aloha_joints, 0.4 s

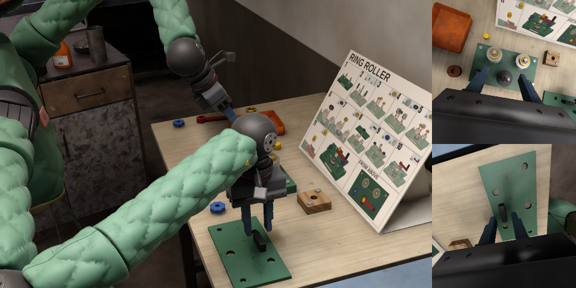R joints -24 85 33 120 90 -100 -61, 547 -597 60, 0 1 -100, -100 4 0, 32. L joints 130 -4 -110 106 -87 67 107, 610 -290 159, 51 -1 -86, -2 -100 0, 65. Torso joints 456. Camera 254 -1399 700, 23 86 -46, 95 -30 -8
[2.263, -0.067, -1.924, 1.850, -1.520, 1.166, 1.862, 0.59, -0.417, 1.479, 0.578, 2.089, 1.572, -1.744, -1.058, 0.29, 0.456]

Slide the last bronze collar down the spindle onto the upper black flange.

[2.229, 0.081, -1.950, 1.862, -1.420, 1.196, 1.787, 0.59, -0.418, 1.478, 0.578, 2.087, 1.571, -1.744, -1.060, 0.29, 0.455]
